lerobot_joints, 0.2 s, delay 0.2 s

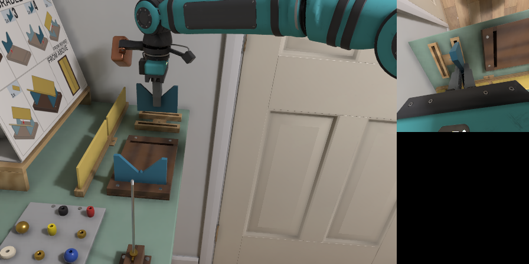R joints 41 20 81 -1 80 -34, 657 -519 895, -3 0 -100, 11 99 0, 7. Camera 645 333 1283, -11 -87 -49, -99 8 8
{"j1.pos": 40.7, "j2.pos": 19.9, "j3.pos": 81.2, "j4.pos": -1.1, "j5.pos": 79.9, "j6.pos": -34.2, "grip.pos": 7}

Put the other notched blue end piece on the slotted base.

{"j1.pos": 34.8, "j2.pos": 16.0, "j3.pos": 87.7, "j4.pos": -1.5, "j5.pos": 79.0, "j6.pos": -28.1, "grip.pos": 0}
